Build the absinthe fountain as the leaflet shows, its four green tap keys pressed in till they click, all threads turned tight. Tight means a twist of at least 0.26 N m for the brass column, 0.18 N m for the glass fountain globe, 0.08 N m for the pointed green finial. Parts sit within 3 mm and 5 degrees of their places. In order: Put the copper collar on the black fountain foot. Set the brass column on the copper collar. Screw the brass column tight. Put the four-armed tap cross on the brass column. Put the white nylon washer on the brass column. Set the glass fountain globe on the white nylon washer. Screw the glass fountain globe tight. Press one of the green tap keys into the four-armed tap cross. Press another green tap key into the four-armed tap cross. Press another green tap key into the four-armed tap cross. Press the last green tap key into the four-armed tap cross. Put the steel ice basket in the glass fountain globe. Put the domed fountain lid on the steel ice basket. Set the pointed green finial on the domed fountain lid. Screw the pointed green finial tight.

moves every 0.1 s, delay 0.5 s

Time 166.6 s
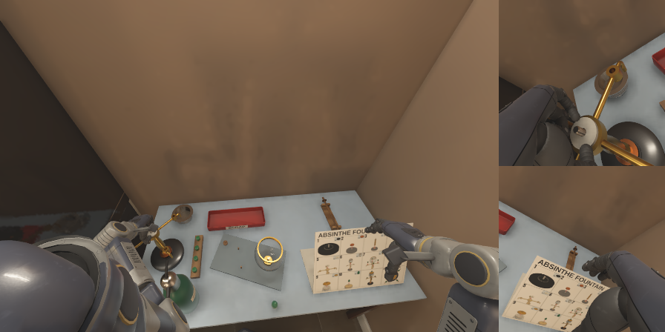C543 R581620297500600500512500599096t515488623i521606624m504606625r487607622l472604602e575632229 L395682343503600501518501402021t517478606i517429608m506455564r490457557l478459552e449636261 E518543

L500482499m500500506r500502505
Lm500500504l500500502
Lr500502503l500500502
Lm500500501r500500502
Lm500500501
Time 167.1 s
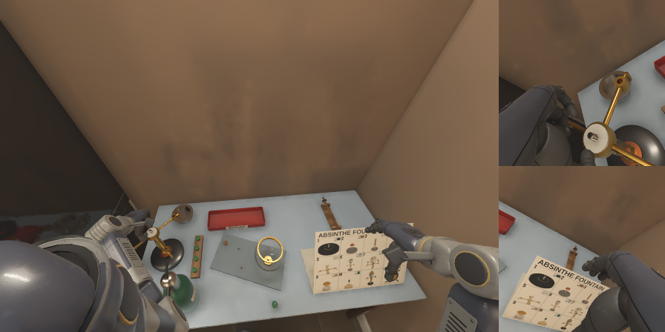C543 R581620297500600500512500599096t515488623i521606624m504606625r487607622l472604602e575632229 L395671343503600501518501402031t516485607i516422608m506457569r490458560l478459554e449636262 E518543

Lt501503504i499493503m500499505r500500502l501501501
Lt501516511i500477506m499488524r499498516l501502507
Lt501532510i503460503m498454540r497476542l499495528
Lt499542498i505462497m498423529r495436544l494461544
Lt496535488i505476494m499427507r497420522l489422523
Lt497519488i503488495r501441499l492426498
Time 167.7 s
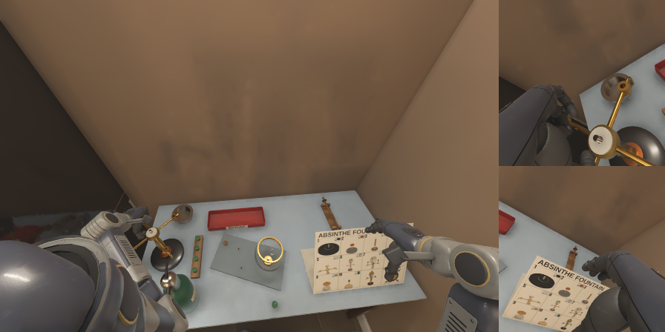C543 R581620297500600500512500599096t515488623i521606624m504606625r487607622l472604602e575632229 L395669343503600501518500402031t516485607i516421608m506456574r490460565l478460559e448636262 E518543

Lt499506493l496455481
Lt501502498r501487493l501487489
L503499500t501497503i500504504m500504504r500498502l503498499
L516500503500504500500t500496505i500506505r500501503
L532501507500509500500t500496504m500505504
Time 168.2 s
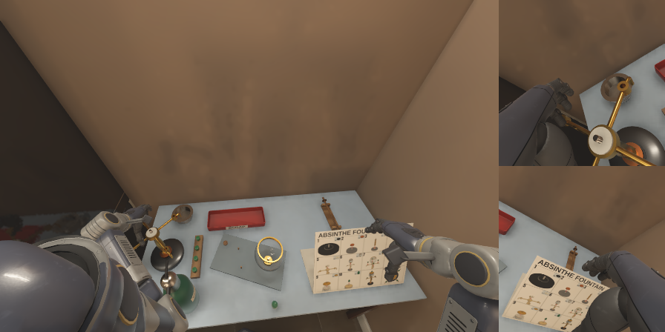C543 R581620297500600500512500599096t515488623i521606624m504606625r487607622l472604602e575632229 L395669343503600501518500402096t516530613i520376610m504385615r486402616l470423606e448636262 E518543

L542502510500512500500t500497502i500502501m500501500
L546502511500513500500t500496502i500503502m500501501
L548502512500514500500t500499501i500501500
L548502512500514500500t500499501i500502501m500502501
L548502510500513500500t500501500i500499500m500502501
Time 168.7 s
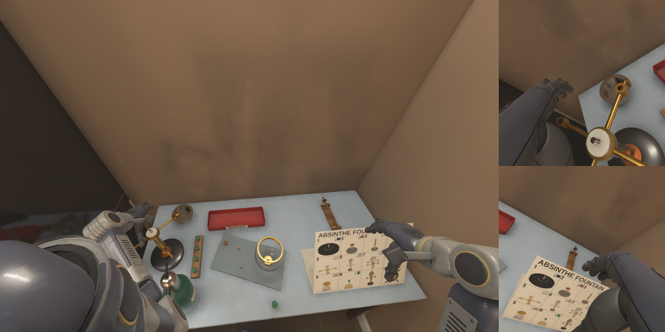C543 R581620297500600500512500599096t515488623i521606624m504606625r487607622l472604602e575632229 L398669344503600501516501401096t515534609i521374611m504373612r488374609l471380589e449636262 E518543

L548502509500513500500t500499500i500500501
L548502507500514500500t500496502i500502501m500502501
L549502505501514500500t500499500i501500500m500500501
L549502502501513500500t500501499i500499499m500499500
L549502499500513500500
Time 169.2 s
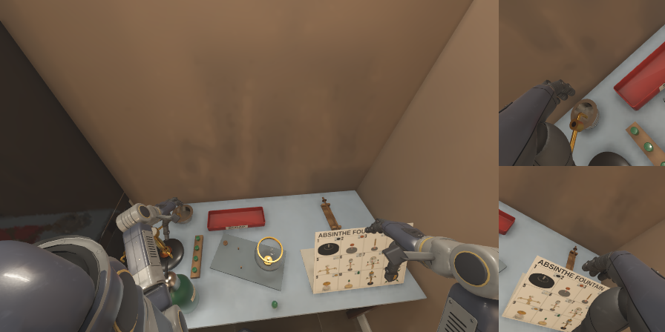C543 R581620297500600500512500599096t515488623i521606624m504606625r487607622l472604602e575632229 L424670350502600500491500400096t515530613i521378613m504376613r488376610l471381591e451636257 E518543

L549502496500514500500t500502499
L548502494500514500500
L548503490500514500500
L547502488501513499500
L546502484500513499500
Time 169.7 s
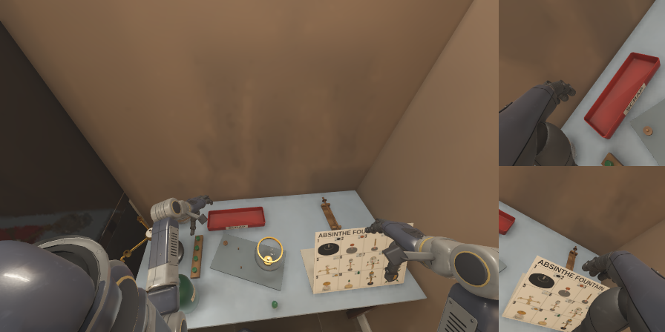C543 R581620297500600500512500599096t515488623i521606624m504606625r487607622l472604602e575632229 L451672354501600500465500406096t515528613i521378613m504377615r488376610l471381591e451636256 E518543

L546502481500514500500
L545503480500514500500
L544505479500513500500
L544507479501513500500
L543509480501513500500
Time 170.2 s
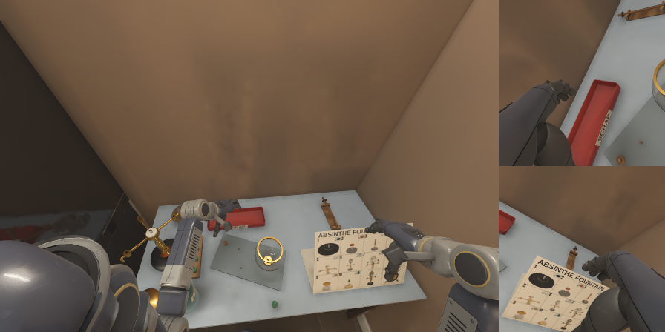C543 R581620297500600500512500599096t515488623i521606624m504606625r487607622l472604602e575632228 L478673350501600499442500419096t515530612i521377613m504376614r488376610l471381591e450636255 E518543

L539514482500513499500
L533519484500512499500
L522523488500510500500
L512523493500508500500
L505514497501505499500
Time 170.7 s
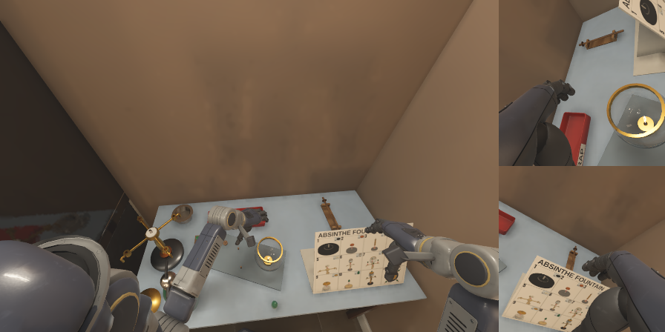C543 R581620297500600500512500599096t515488623i521606624m504606625r487607622l472604602e574632229 L504676339500600500423499437096t515530612i521377613m504376614r488376610l471381591e450636255 E518543

hold
L499500498
hold
L499501499t500497502i500504503m500505503r500505503l501504504
L499511500t500496503m500506504r500506504l501505505
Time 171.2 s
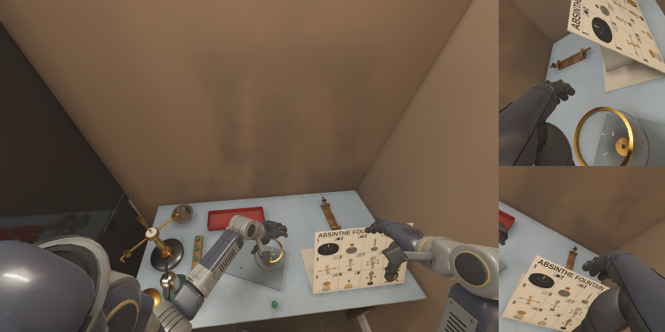C543 R581620297500600500512500599096t515488623i521606624m504606625r487607622l472604602e574632229 L519687331499600499411499454096t515530612i521377613m504376614r488376610l471381591e450636260 E518543

L499522500i500504504m500505504r500505504l500505505
L499524500t500497502i500504503m500505503r500504503l500505504
L499521499500500500500t500498501i500506503m500505503r500505503l500505504
L500514499t500497502i500507504m500505503r500505503l500507505e498499505
L500508499t500496502m500504503r500505503l500508505e497500505
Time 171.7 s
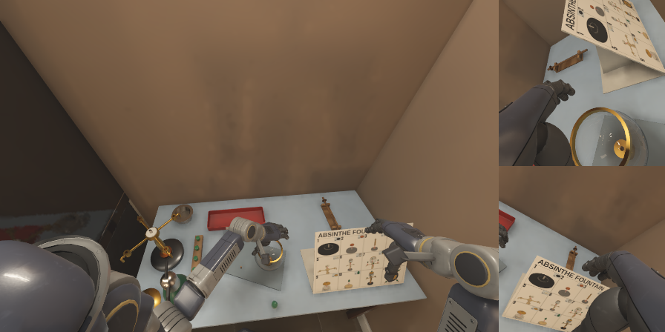C543 R581620297500600500512500599096t515488623i521606624m504606625r487607622l472604602e574632229 L520688331500600500410500456096t515530613i521378613m504377615r488377611l472382592e450636259 E518543

Lt500496503m500504503r500504503
L499500499t500496503i500504503m500505503r500504503
Lt500496502i500504503m500505503r500505503
Lt500493504i500505503m500505502r500506502
Lt500493503i500502500m500506500r500506501l500496498
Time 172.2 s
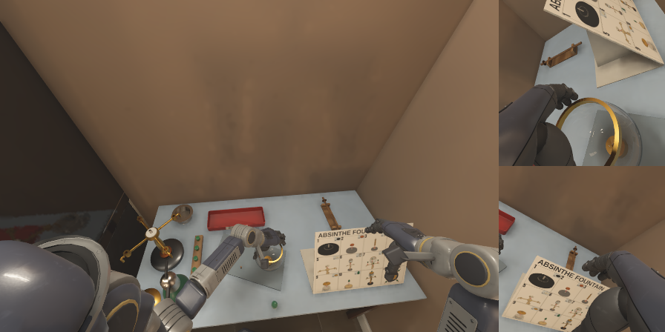C543 R581620297500600500512500599096t515488623i521606624m504606625r487607622l472604602e574632228 L520700331500600500410500456096t515524616i521386619m504386621r488386617l472392600e450636261 E518543

Lt500496502m500506500r500505500
Lt501491503i500507503m500501501r500504500
Lt501477505i500513504m500504501l500501500
Lt501463505i500519505m500508501l500502501
Lt501461504i499521505m500511501r500506501l500501500
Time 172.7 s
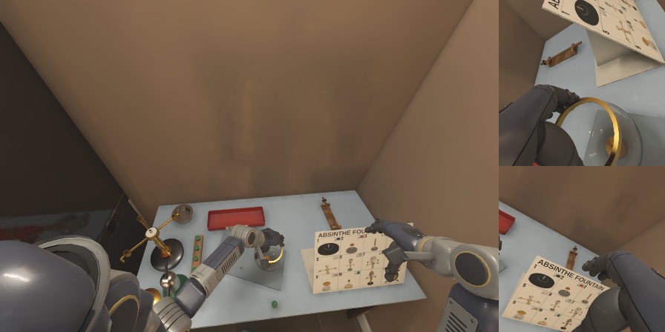C543 R581620297500600500512500599096t515488623i521606624m504606625r487607622l472604602e574632229 L520700331500600500410500456096t515517621i521390622m504393625r488393621l472399604e450636261 E518543

Lr500507501l500498499
Lt500465503i499522505m501512501
Lr500508501
hold
hold
L499494499
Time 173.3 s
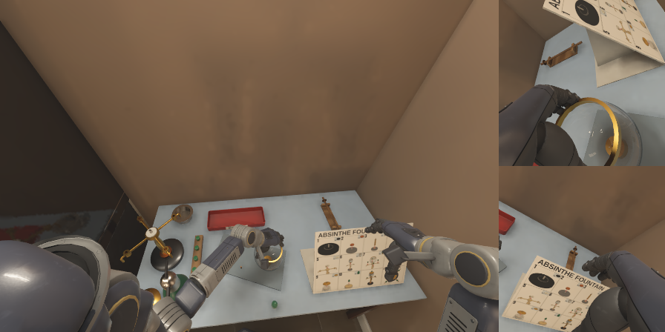C543 R581620297500600500512500599096t515488623i521606624m504606625r487607622l472604602e575632229 L520700332500600500410500456096t515513622i521392623m504394625r488397621l472397602e450636262 E518543

L499484499
L500474500500499499500t498465503m501513501r501508502l500501501
L500466499500498500500
L499459499500496500500
L500454499500495500500t497466503r501507501l500502501
L500450499500495500500
L499446500500495500500
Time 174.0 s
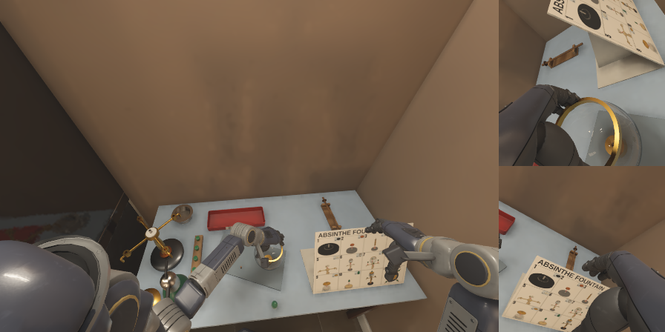C543 R581620297500600500512500599096t515488623i521606624m504606625r487607622l472604602e575632228 L520696331500600500410500456096t516513623i521392623m504394625r487397621l472395601e449636260 E518543

L498446501500495500500t497466503l500498499
L497446501500495500500
L493447503500495500500
L488448506500494500500r501508502l500501501
L481451510500494500500
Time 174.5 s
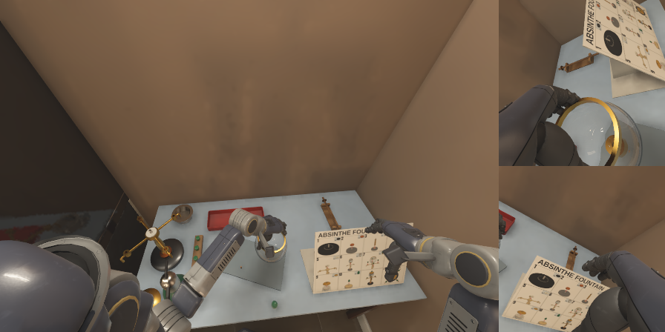C543 R581620297500600500512500599096t515488623i521606624m504606625r487607622l472604602e575632229 L520672331500600500414500449096t516513622i521392623m504394625r488397621l472397603e450636260 E518543

L475456514500495500500
L467464518500495500500
L461472521500495500500
L457481523500495500500
L455488525500494500500
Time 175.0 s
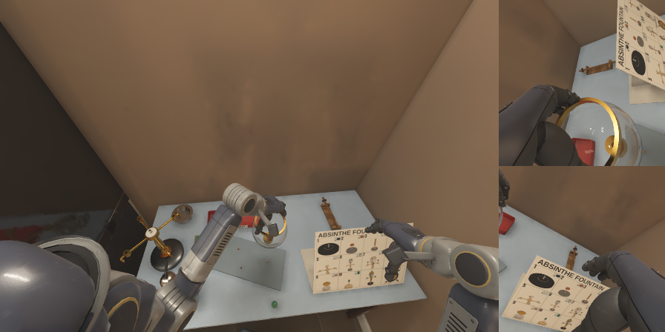C543 R581620297500600500512500599096t515488623i521606624m504606625r487607622l472604602e574632229 L516643334500600500420500439096t515513622i521392623m504394625r488397622l472396602e452634270 E518543

L454494525500494500500
L454497524500495500500
L453498522501495501500
L451499519501494501500
L450499516500494500500t497467503r501507501
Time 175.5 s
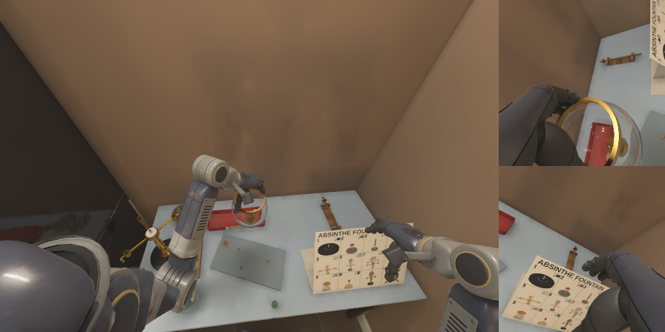C543 R581620297500600500512500599096t515488623i521606624m504606625r487607622l472604602e575632228 L496628345500600500427500432096t515513622i521392623m504394625r488397622l472397603e451631281 E518543

L450499513500495500500
L449499510500495500500
L448498508500494500500
L448498505500494501500
L448498502501495501500
